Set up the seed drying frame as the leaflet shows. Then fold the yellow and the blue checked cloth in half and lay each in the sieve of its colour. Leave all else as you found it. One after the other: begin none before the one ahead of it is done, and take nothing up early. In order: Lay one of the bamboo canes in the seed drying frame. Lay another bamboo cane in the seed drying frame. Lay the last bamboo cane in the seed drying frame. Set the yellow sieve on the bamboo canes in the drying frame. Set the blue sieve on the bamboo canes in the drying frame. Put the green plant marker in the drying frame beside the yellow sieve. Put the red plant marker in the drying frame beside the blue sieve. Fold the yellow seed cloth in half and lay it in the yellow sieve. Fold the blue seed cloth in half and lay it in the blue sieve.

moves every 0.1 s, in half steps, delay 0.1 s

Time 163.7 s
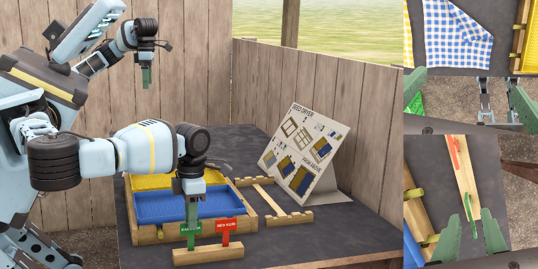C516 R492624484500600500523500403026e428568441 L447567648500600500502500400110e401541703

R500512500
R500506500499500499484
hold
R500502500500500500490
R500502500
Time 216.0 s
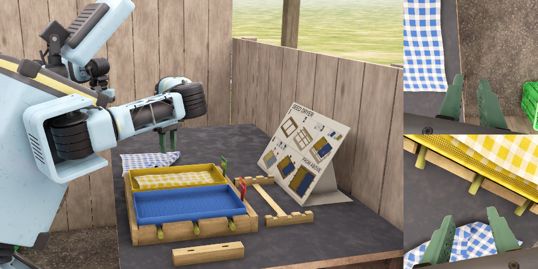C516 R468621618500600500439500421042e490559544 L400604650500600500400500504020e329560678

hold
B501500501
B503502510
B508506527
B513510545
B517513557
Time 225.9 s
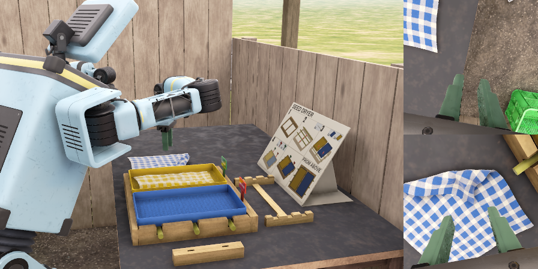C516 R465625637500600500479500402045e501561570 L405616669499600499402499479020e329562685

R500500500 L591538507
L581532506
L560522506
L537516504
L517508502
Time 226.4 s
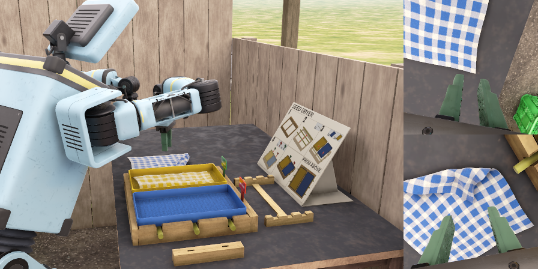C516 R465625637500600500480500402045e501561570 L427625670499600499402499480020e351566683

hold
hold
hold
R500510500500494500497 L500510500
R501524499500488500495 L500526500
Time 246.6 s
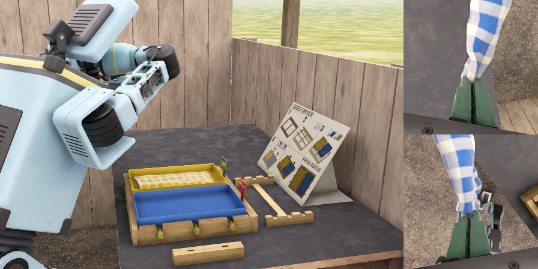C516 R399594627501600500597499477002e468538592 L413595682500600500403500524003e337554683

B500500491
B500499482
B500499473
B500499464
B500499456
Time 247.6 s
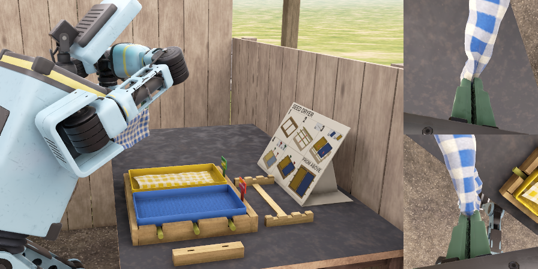C516 R418594617501600500589499453002e476538567 L444595667500600500412500547003e371554687

B500498422
B500498419
B500498417
B500499417
B500499417
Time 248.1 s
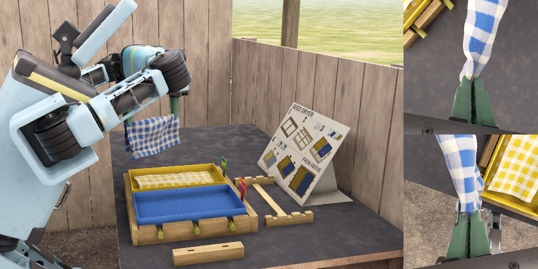C516 R435594602500600500573499432002e477538535 L473595643500600500427500568003e411554680

B499498419
B499498422
B500498425
B500499429
B500499434
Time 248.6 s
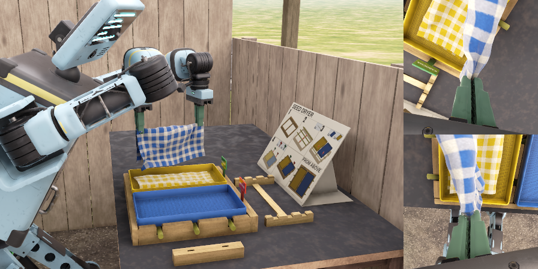C516 R449593578500600499547499412002e468538504 L498595604500600500453500588003e449554662

B500499440
B500499447
B500499455
R500500500 B500499463
B500499471
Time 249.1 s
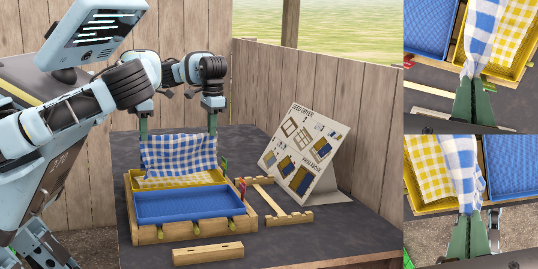C516 R453594560500600499528499404002e457538484 L507595575500600500473500596003e471554642

B500500479
B500500488
hold
hold
hold
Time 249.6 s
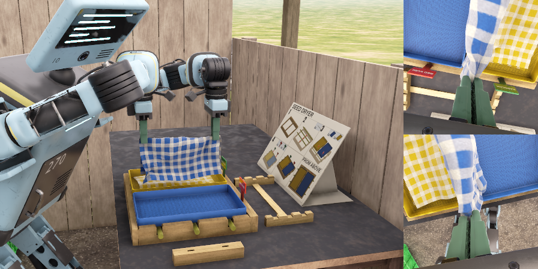C516 R454594554500600499521499402002e452538478 L509595566500600500480500598003e477554635

hold
hold
hold
hold
hold
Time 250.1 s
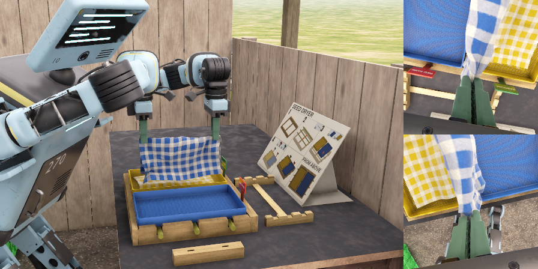C516 R454594554500600499521499402002e452538478 L509595566500600500479500598003e477554636

hold
hold
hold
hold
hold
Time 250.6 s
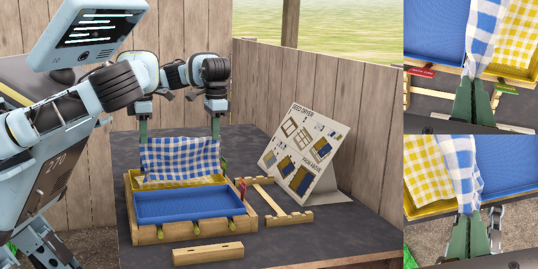C516 R454594554500600499521499402002e452538478 L509595566500600500479500598003e477554636

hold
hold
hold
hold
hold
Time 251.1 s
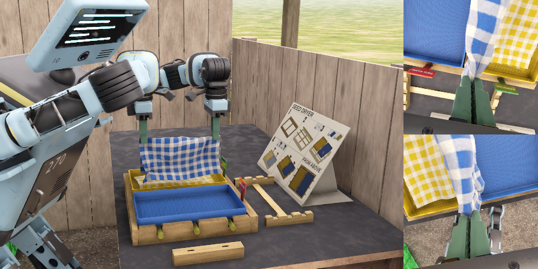C516 R454594554500600499521499402002e452538478 L509595566500600500480500598003e477554636

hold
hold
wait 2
R500508497503500500500 L500508497
R501518493504500501500 L501520496503500500500
R504532487506500503500 L502536489507498501500
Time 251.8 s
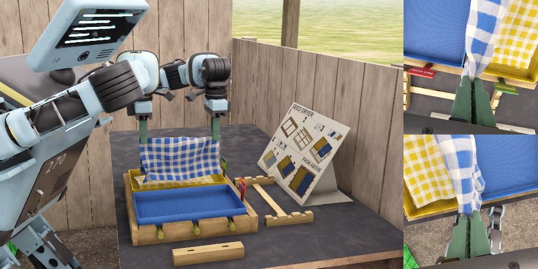C516 R454594554500600500521500402002e452538477 L509595566500600500479500598003e477554635

R506546481507500501500 L505546483509498502500
R509550473510498501500 L506550476509498502500
R510550466510498501500 L507548469509500502500
R509542460509500502500 L508542461510500501500
R511536456509500502500 L511536456510500501500
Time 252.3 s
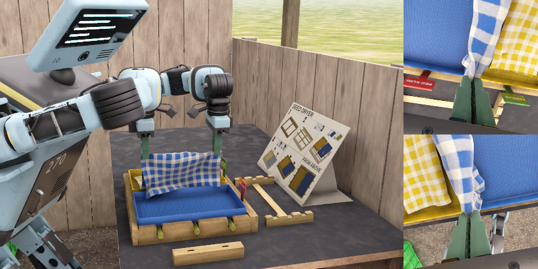C516 R455604549499600506522506403002e454546468 L510606562498600506478494597003e481558628

R510532453510500504500e491528435 L512532454510500501500
R510532453509500502500e488526438 L510532453509500502500
R509532454509500502500e487530443 L511530456509500502500
R509532457509500502500e484530440 L511530458509500502500
R511532458509500502500 L509534460507500501500
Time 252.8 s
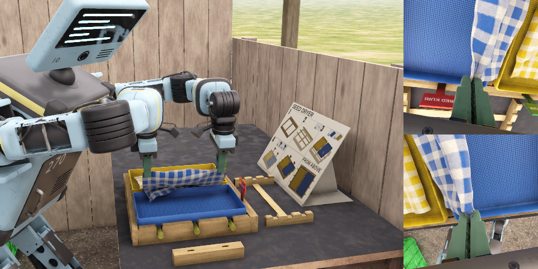C516 R458614538497599515522515404002e452554452 L512615550496599515478485596003e484561611

R511532461507500501500 L508534461507500501500
R508532464507500501500 L508530464507500501500
R507532466 L507532469507500501500
R507532469504500501500 L507532469506500500500
R507532471504500501500 L508532470503500500500
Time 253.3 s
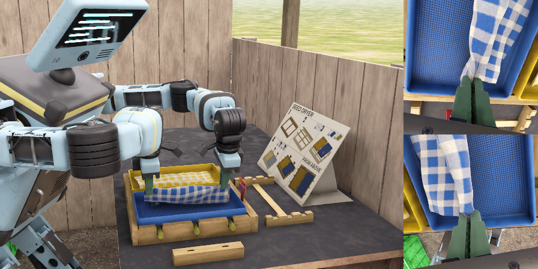C516 R460623526495597522522523405002e447562439 L515625539495597523479477595003e484566596

R507532471 L507532471503500500500
R506530473 L506530476
R506530476 L506528476
R505528477 L505528477500500500500
R505522480 L505524480
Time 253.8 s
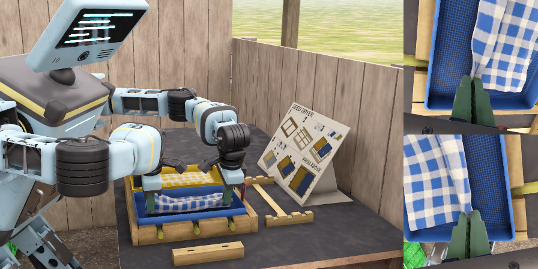C516 R462631519494597524522525406002e443568433 L517633531495597525478474594003e483571585

R503516484 L504516487
R501510493 L501508493
R501504499501500501518 L500504497500500500518
hold
hold
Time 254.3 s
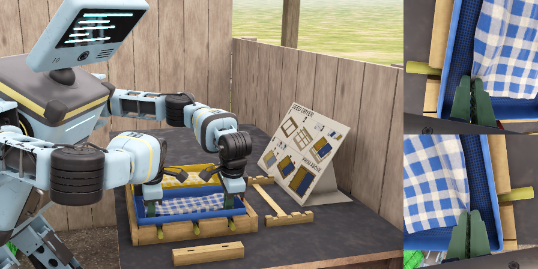C516 R463635516494597525521526406004e442571430 L517637528495597525479475594011e482574581

hold
hold
hold
hold
hold
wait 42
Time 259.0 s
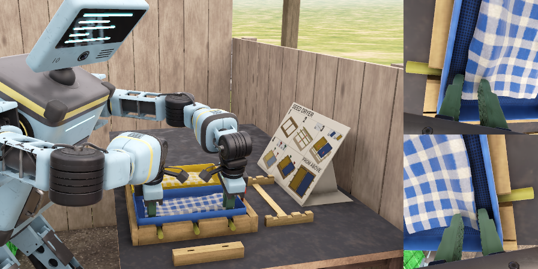C516 R463635516494597525521526406020e442571430 L517637528495597525479474594021e482574581

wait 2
R500488497 L501488499
R501476493500500500503e496478496 L501474496500500500503
R502460489499500499500 L502458491
R502448483494500497525 L504446496494500500526
R500430473486500498500 L508428510484500497500
R497418465477500495535 L510418528476500494535
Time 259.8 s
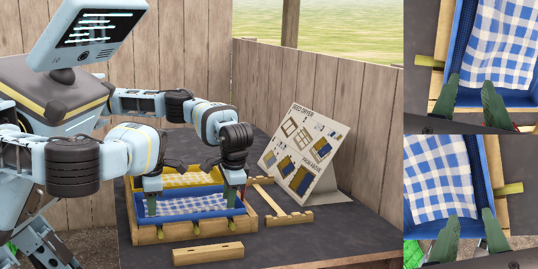C516 R463627513495597524522524405037e440565429 L518628527495597524479476595037e481569580

R495414463473500494500 L510418536473500494500
R495422463473500494518e491432510 L509426535476500494517
R497444470480502495500 L505446524480500495500
R498466482487500496500 L505466513487500496500
R500486492 L503486506494500500500
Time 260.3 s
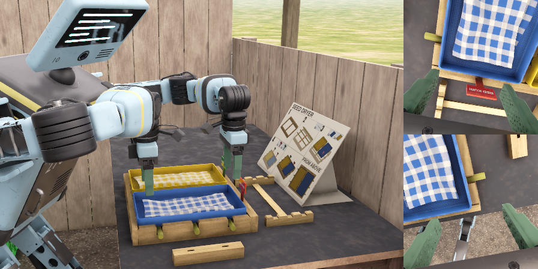C516 R462608505499600504522504403080e438549430 L520610534500600504478496597081e484560601

R501496499497500500500
R500500500
hold
hold
hold
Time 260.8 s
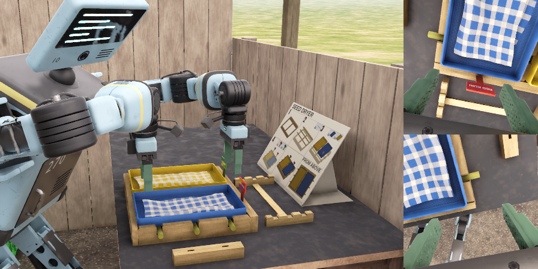C516 R462606503500600500522500402080e438548431 L521607535500600500478500598081e484560603

hold
hold
hold
hold
hold
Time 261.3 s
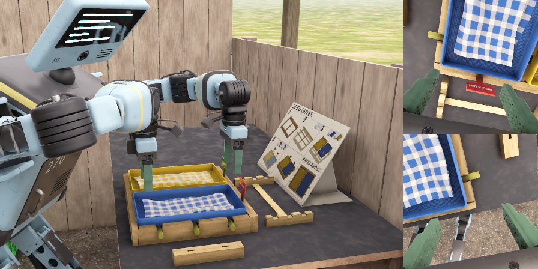C516 R462606503500600500522500402080e438548431 L521607535500600500478500598081e484560603

hold
hold
hold
hold
hold
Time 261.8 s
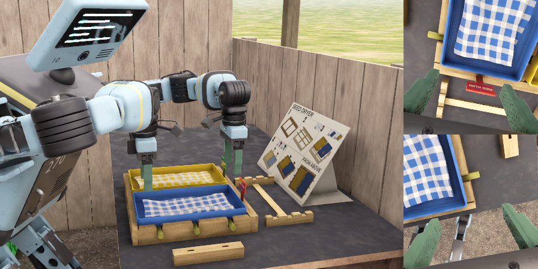C516 R462606503500600500522500402080e438548431 L521607535500600500478500598081e484560603

done
